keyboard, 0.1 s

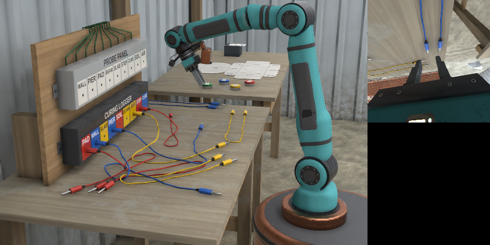R 73 518 2257, 48 87 -9, 19 0 98, 35. Camera 637, 0 30 95, 100 1 0

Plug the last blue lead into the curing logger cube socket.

> d9 f20 s3 k1 l3 x2
